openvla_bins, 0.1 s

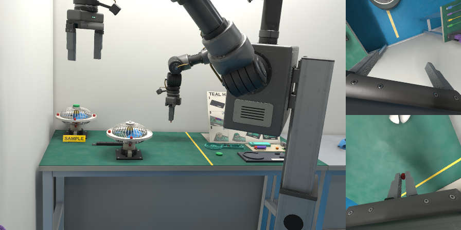R -9 16 1909, -7 97 22, 27 -19 94, 11. L -248 -169 1010, -7 97 22, -38 18 -91, 110. Base. Camera 1368, 7 -97 -22

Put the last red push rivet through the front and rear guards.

122 124 110 128 122 127 0 128 128 128 128 128 128 255 128 128 128
